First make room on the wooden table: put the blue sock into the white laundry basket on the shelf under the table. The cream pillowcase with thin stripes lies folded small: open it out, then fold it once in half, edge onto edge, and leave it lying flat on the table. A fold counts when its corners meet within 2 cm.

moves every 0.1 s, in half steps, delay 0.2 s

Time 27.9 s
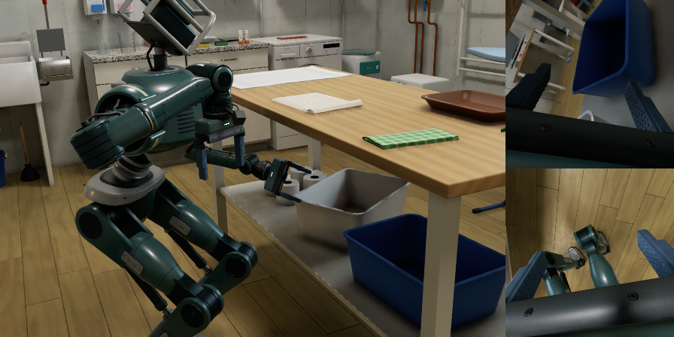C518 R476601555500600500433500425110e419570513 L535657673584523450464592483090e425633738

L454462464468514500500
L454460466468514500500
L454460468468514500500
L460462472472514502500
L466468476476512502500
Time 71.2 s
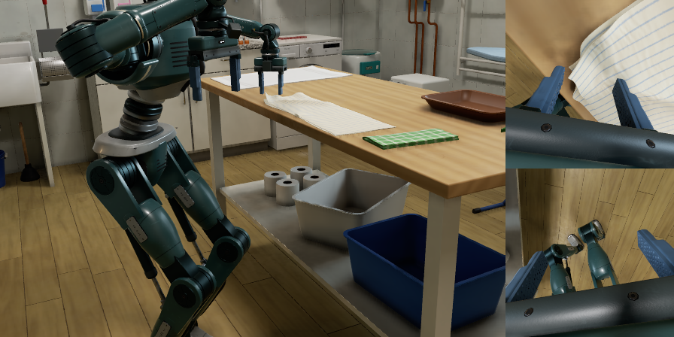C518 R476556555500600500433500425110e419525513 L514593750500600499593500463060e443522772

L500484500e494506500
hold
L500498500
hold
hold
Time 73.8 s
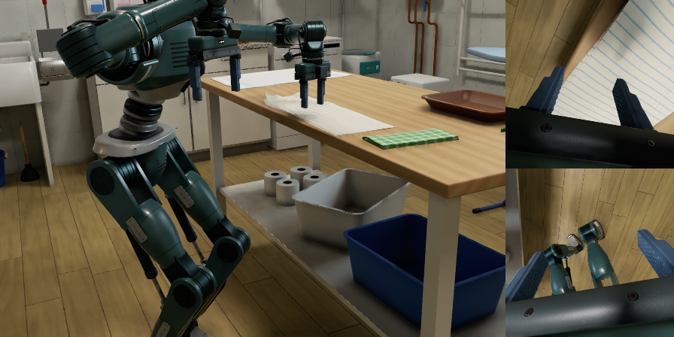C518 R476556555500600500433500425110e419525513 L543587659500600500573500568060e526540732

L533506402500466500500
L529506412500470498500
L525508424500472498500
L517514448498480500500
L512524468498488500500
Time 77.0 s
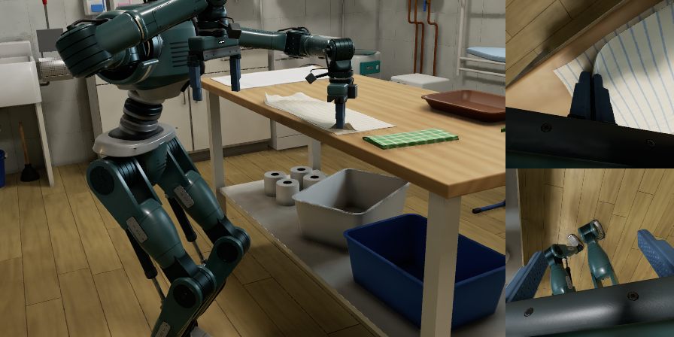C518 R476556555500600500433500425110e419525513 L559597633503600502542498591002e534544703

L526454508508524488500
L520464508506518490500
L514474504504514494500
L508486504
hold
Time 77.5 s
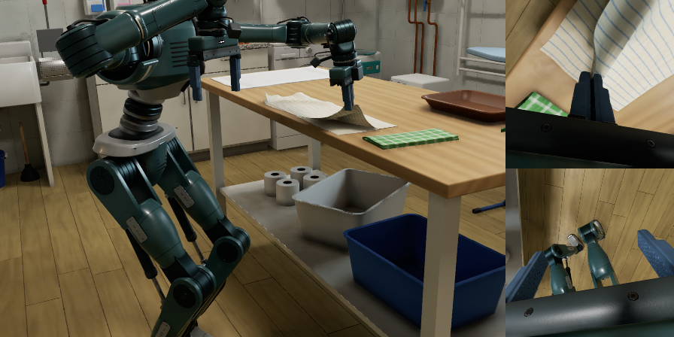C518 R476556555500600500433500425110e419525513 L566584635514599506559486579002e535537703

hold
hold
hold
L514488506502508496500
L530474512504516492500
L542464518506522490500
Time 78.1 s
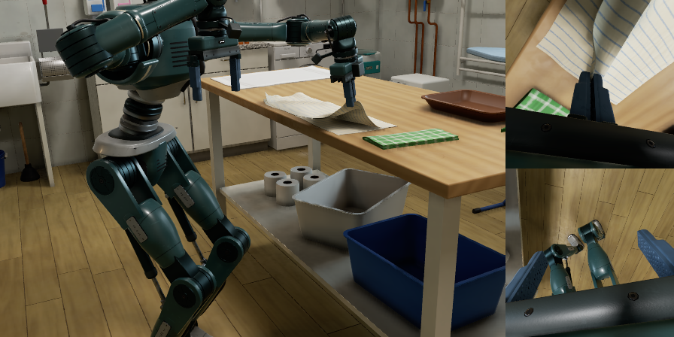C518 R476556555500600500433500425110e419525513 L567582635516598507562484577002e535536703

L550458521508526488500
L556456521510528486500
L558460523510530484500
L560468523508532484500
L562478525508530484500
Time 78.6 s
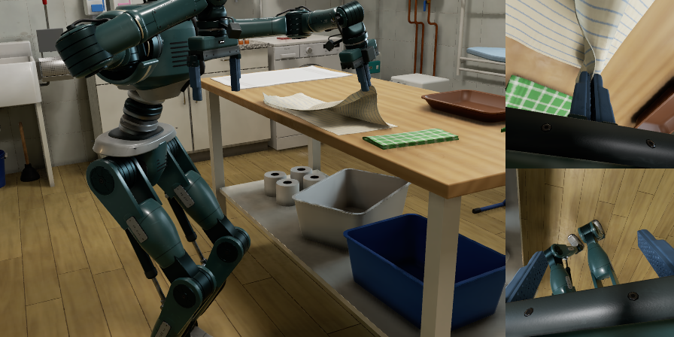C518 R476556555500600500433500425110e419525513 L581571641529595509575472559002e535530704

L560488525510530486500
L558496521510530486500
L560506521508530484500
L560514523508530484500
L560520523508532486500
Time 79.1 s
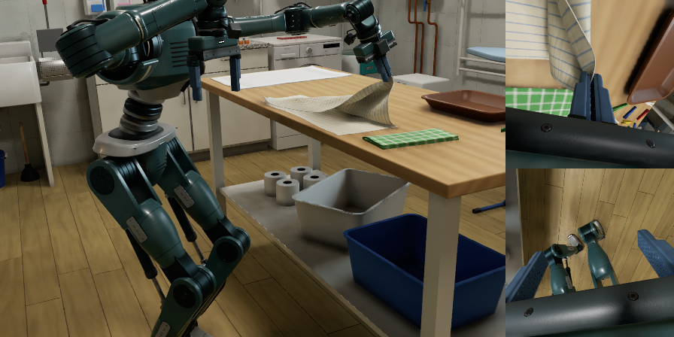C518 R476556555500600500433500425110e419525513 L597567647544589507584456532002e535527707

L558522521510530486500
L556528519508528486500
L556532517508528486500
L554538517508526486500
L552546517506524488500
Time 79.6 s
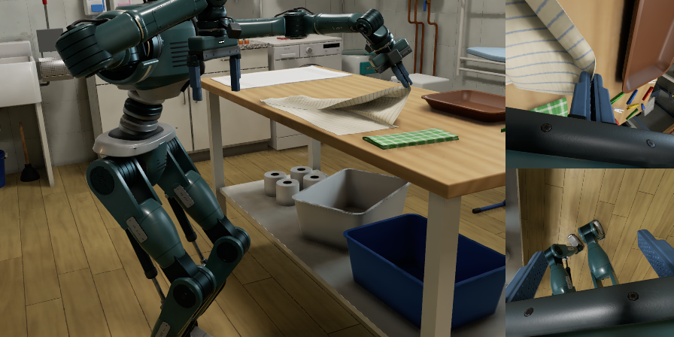C518 R476556555500600500433500425110e419525513 L614574653557582500582443504003e534531711

L552550517506524488500
L550550513508524486500
L548548513508524486500
L544546514506524488500
L538540512504520490500
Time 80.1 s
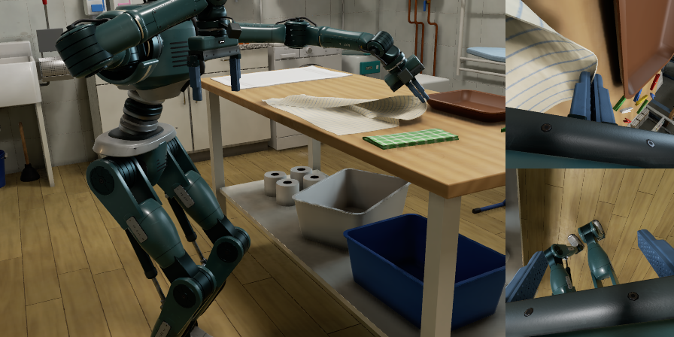C518 R476556555500600500433500425110e419525513 L628587658565576492573435480003e534538710

L528530508504514494500
L514514504504506496500
hold
L500500500500500500500
hold
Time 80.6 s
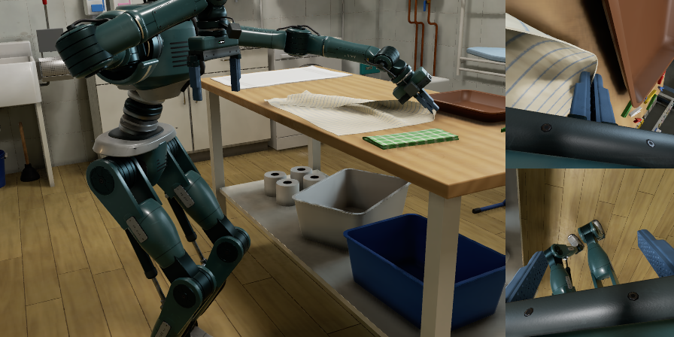C518 R476556555500600500433500425110e419525513 L636594660568572486566431469003e534543706

hold
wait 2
L500500500500500500540
L500500500500500500540
L500500500500500500540
L500500500500500500540
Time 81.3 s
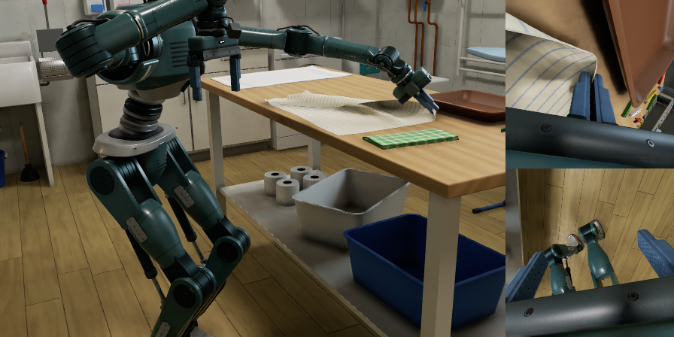C518 R476556555500600500433500425110e419525513 L636595660568572486566432469007e534543706

L500500500500500500533
hold
hold
hold
hold
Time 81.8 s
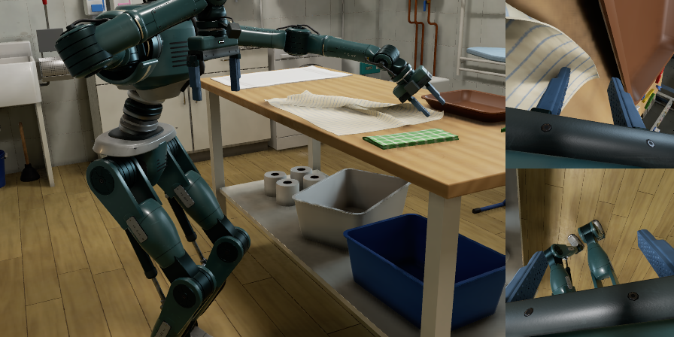C518 R476556555500600500433500425110e419524513 L636593660569571486565431469051e534543706

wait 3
L500512502
L506494502
L508470504
L492452514500496506500
L464454530498492510500
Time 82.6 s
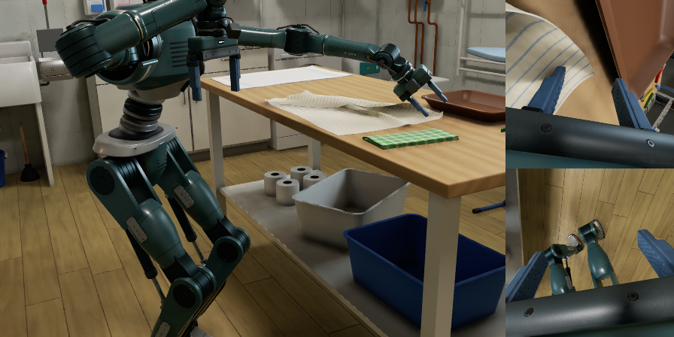C518 R476556555500600500433500425110e419525513 L636592660568572486566432469058e534542705

L438474547498490514500
L421496557498486516500
L413504559498486518500
L409506559498486520500
L409506559496484520500e463486576
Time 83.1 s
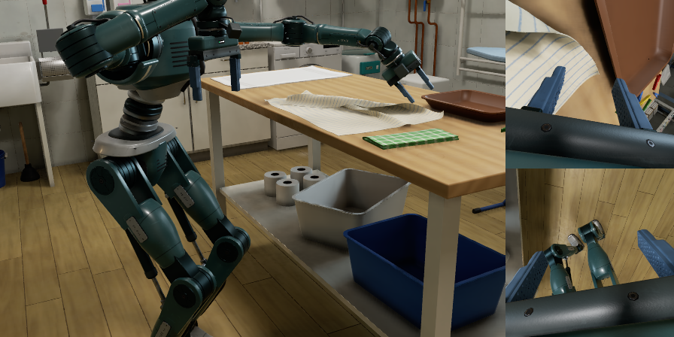C518 R476556555500600500433500425110e419525513 L625584669562578490574438476058e531537721

L411506557496484518500e461488570
L411504557498486518500e459492564
L409506559498486520500e455490564
L409506559498484520500e451494559
L409506557498484520500e449498557
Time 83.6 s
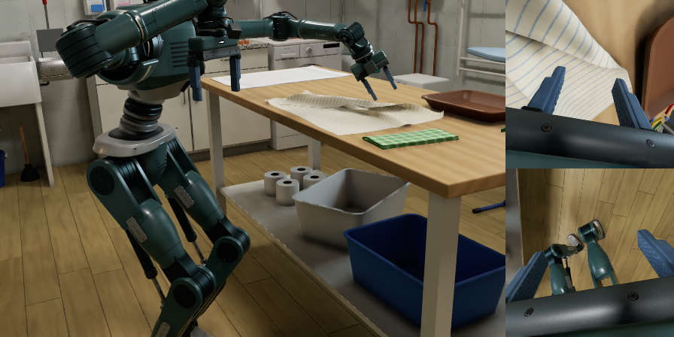C518 R476556555500600500433500425110e419525513 L601585685550587496586450488058e521534742

L409506557498486520500
L411506557498486518500
L409506557496484518500
L409506557496484520500
L409506557498486520500
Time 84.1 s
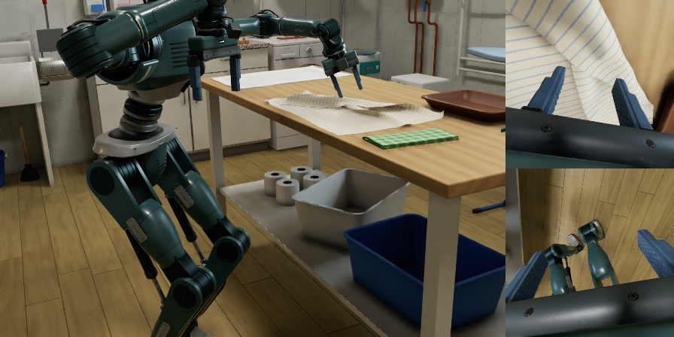C518 R476556555500600500433500425110e419525513 L576586701535594500594465502058e506533757

L411506557498486518500
L411508557498486518500
L409508555498486520500
L411506553496484520500e420498527
L415506553496484518500e418502523
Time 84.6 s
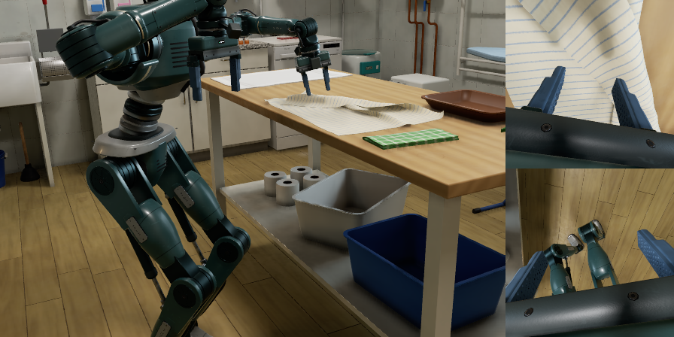C518 R476556555500600500433500425110e419525513 L551588717518598501597482517058e486532769

L423506549498488516500e424502515
L432508541498490514500
L452516531500492510500
L470524518500494508500
R500500500 L486532508
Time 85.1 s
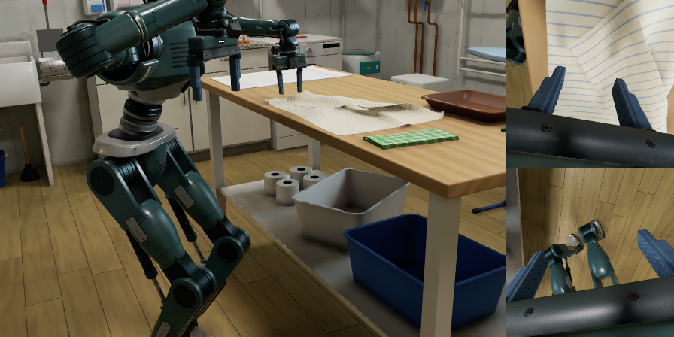C518 R476556555500600500433500425110e419525513 L529590731503600499596497529058e465531774

L494536504
L498534502
L500532500
L500520500
hold
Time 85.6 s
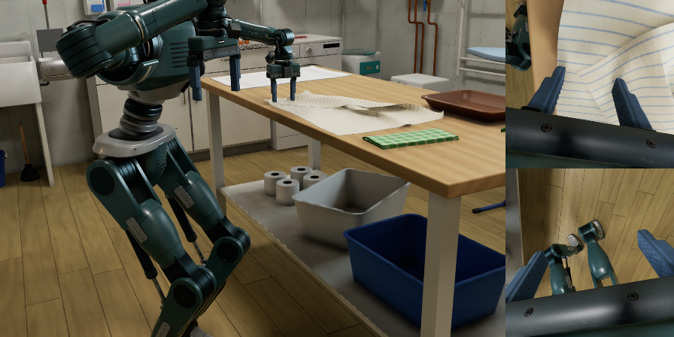C518 R476556555500600500433500425110e419525513 L524598734499600499595501532058e462530774

L500506500
hold
L502506500498500502460
L506506502498500502460
L510504504500500502460
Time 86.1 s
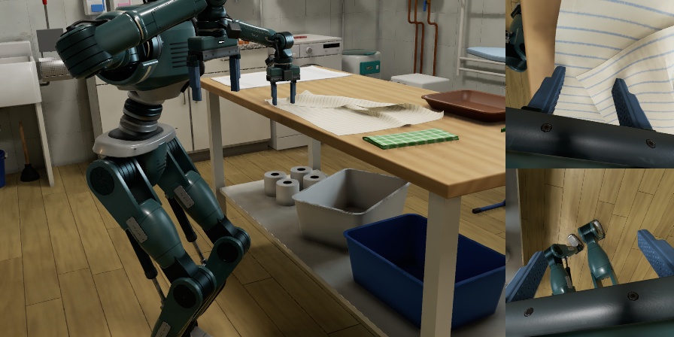C518 R476556554500600500433500425110e419525513 L524600734500600500595500532058e462530774

L508504502500500502460
L508504502500500502490
L508504502498500502490
L508504504498500502490
L508504504500500502490
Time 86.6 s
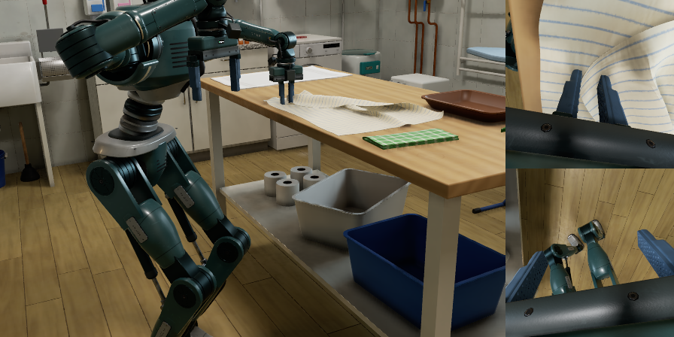C518 R476556555500600500433500425110e419525513 L527600735500600500595500532026e464530774

L504504502500500502492
L502504502500500500493
L500504500500500500494
hold
hold
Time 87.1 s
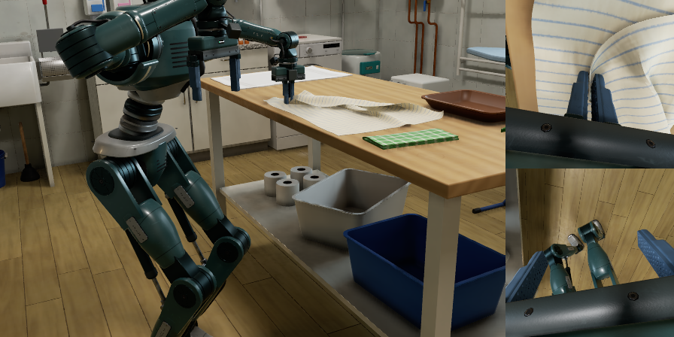C518 R476556555500600500433500425110e419525513 L529600735500600500595500532004e465530774

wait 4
L508482506500496500500e498510502
L516458514500488500500
L524440520500484498500
L526434522502482496500
L524442518502484496500
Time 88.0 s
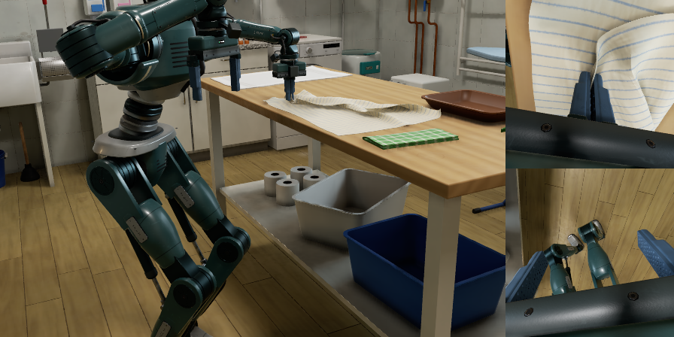C518 R476555555500600500433500425110e419525513 L531596737501600500593499536002e465531774

L518456514500488496500
L508476508
hold
hold
hold
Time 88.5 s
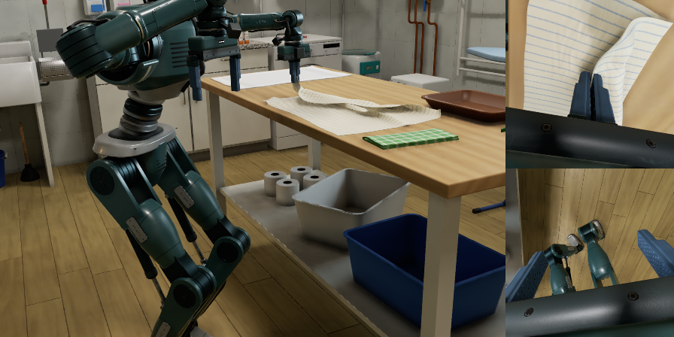C518 R476556555500600500433500425110e419525513 L536582741504600500588496548002e465531774

hold
hold
L512482514502494498500
L524462528502488498500
L532446540500484496500
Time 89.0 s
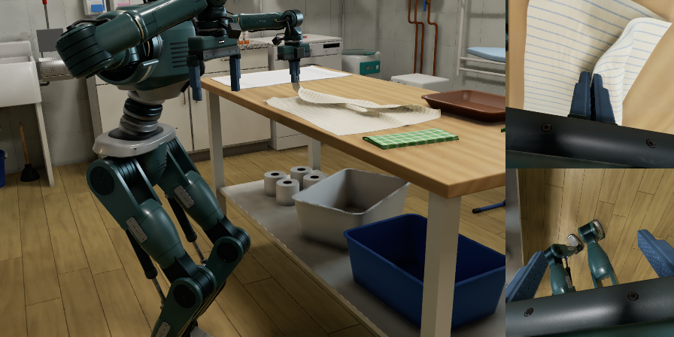C518 R476556555500600500433500425110e419525513 L536582741504600500588496548002e465531774

L539440550500482494500
L549446555502480494500e530504498
L557460559502476494500e538506494
L565482563502474492500
L569502563504474492500
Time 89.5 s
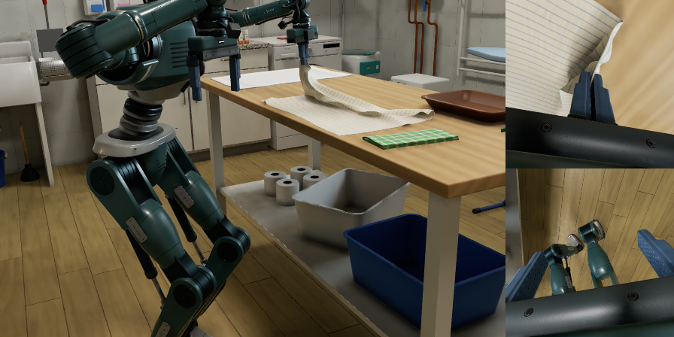C518 R476556555500600500433500425110e419525513 L547567754509600502578492562002e470531773

L571520561504474492500
L569532557504476492500
L565540551502478492500
L558546543502478492500
L552550537504482494500
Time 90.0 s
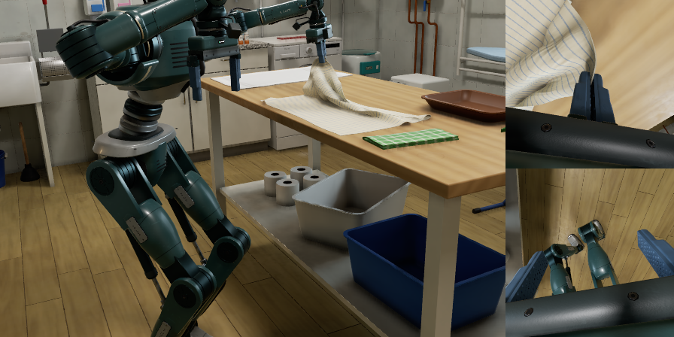C518 R476556555500600500433500425110e419525513 L565571771514599506560486579002e482531770

L548552531504484494500
L544556528502486494500
L542558526502486494500
L540558524502486496500
L538556520502486496500
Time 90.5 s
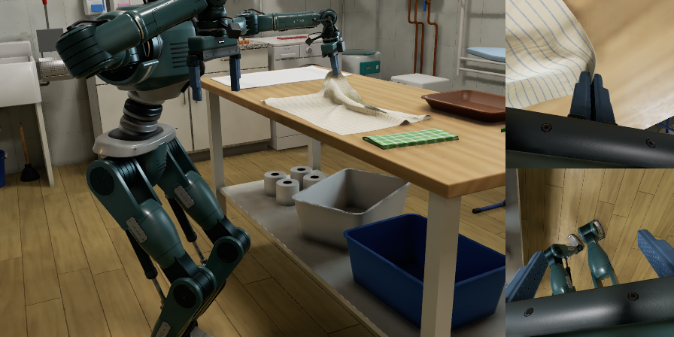C518 R476556555500600500433500425110e419525513 L579585780518598510546483587002e493532766

L534550518502488496500
L526538514500492496500
L514520508500496498500
hold
hold
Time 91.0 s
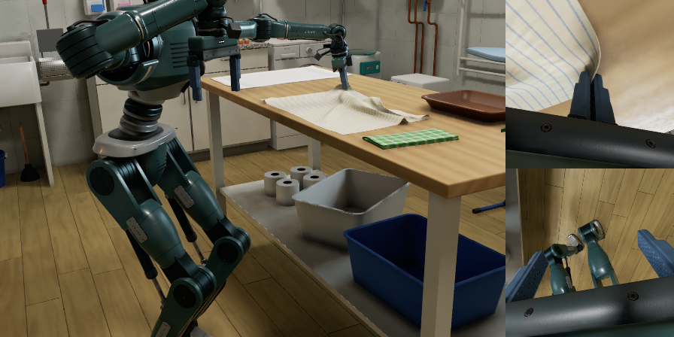C518 R476556555500600500433500425110e419525513 L588597785520597512536481591003e504536759

hold
hold
hold
L500500500500500500528
hold
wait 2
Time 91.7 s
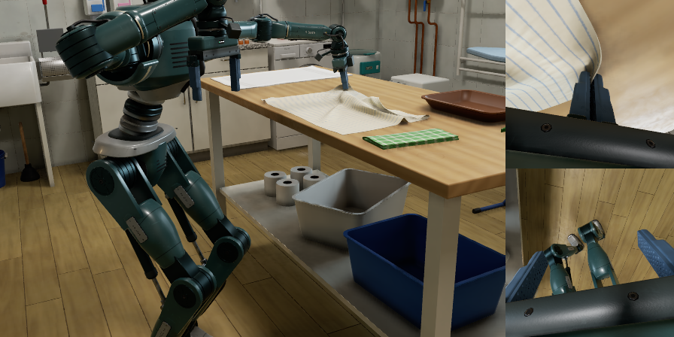C518 R476556555500600500433500425110e419525513 L588597785520597513536481591007e505536758

hold
hold
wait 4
L502492504
L506470510
L510452502500498498500
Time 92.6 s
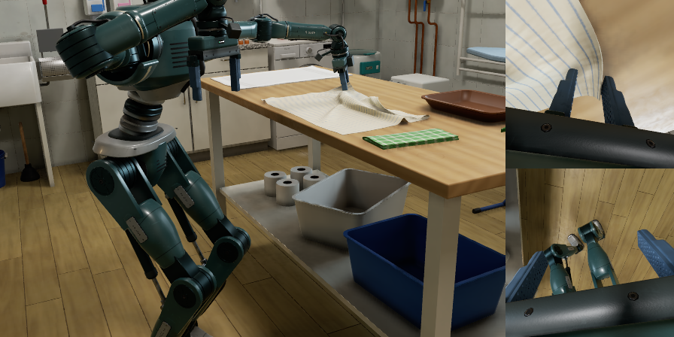C518 R476556555500600500433500425110e419525513 L588598785520597513536481591031e505536758

L516446474498498494500
L517456444494498490500
L515474416492498488500
L515488400492496486500
L515492396492496486500
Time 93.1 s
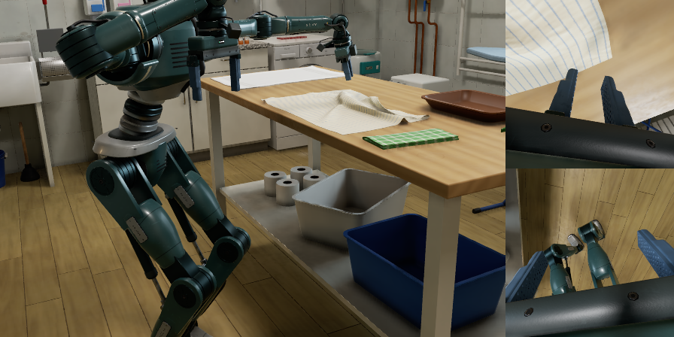C518 R476556555500600500433500425110e419525513 L591586780524597511534481592031e504534759

L515492396492498486500
L515494396490498486500e500496502
L515496398490496486500e506496498
L517496396490496486500e512498494
L517498396490498486500e520500490
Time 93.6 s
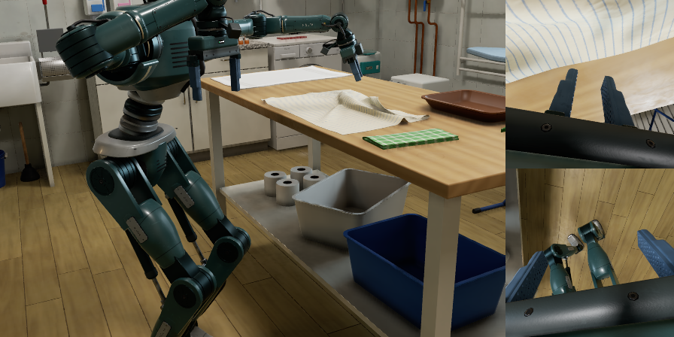C518 R476555555500600500433500425110e419525513 L596584751537593504529484595031e501533761

L517500396492498486500
L515502396492496486500
L515504396490496486500
L517504398490496486500
L517506398492496486500
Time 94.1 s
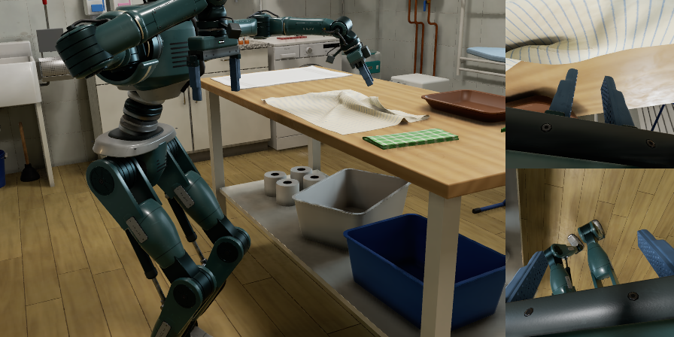C518 R476556555500600500433500425110e419525513 L600583722549587498524489596031e506533758

L515508398492498486500
L515510398492498486500
L517512400492496486500
L517512398490496486500e539512450
L515510404490496486500e537512448
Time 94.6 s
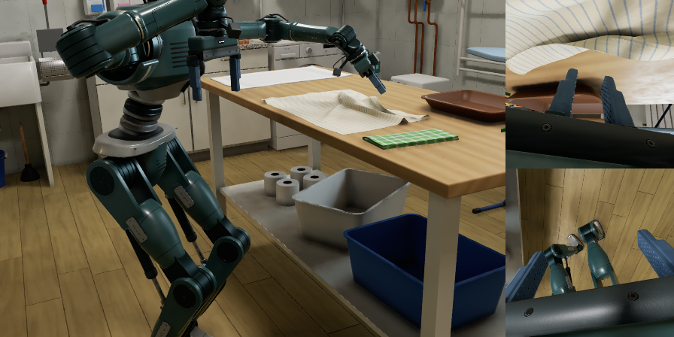C518 R476556555500600500433500425110e419525513 L604585693561579492520494598031e515537748

L513510416492498488500e531514452
L509516434494498490500e524516460
L506522458
L504530478498500496500
L502534490
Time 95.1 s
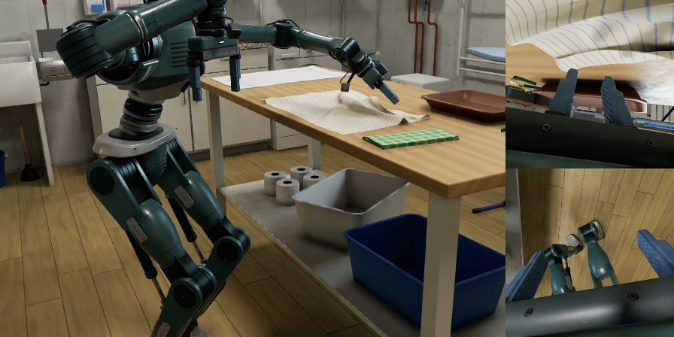C518 R476556555500600500433500425110e419525513 L608588668570571488517500599031e525540735

L500536498
L500536500
L500530500
L500514500
L498514500500500502497
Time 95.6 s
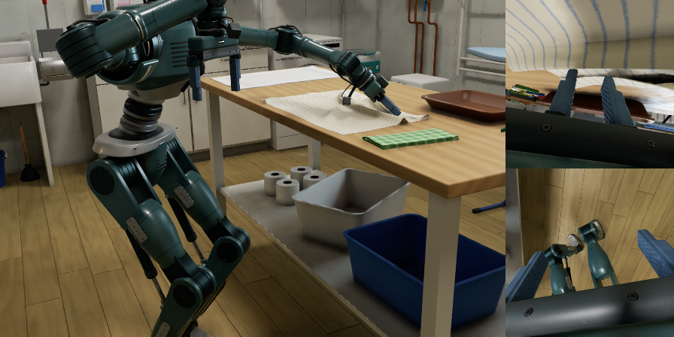C518 R476556555500600500433500425110e419525513 L609598665571569487517501599031e526545732

L498514500500500502509
L498514500500500504500
hold
hold
hold
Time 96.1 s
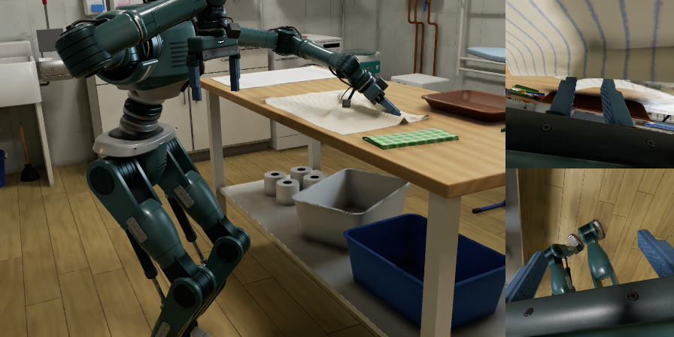C518 R476556555500600500433500425110e419525513 L609598665572568487517501599030e526545732

hold
L504510502
L510506502
L520504504
L526502506
L524500506
L522496502
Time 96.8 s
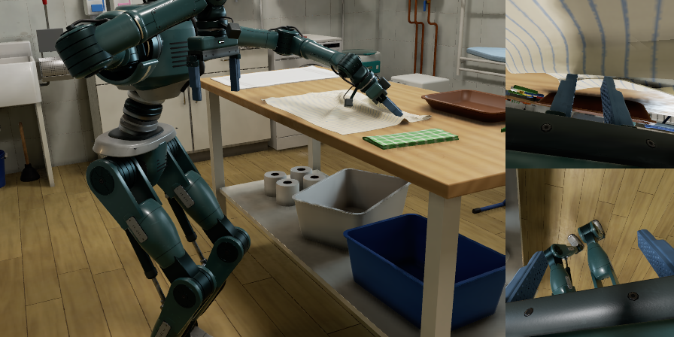C518 R476556555500600500433500425110e419525513 L611598665571569488517501599030e526545731

L522494502
L524494504
L530498504
L538500504
L542500506
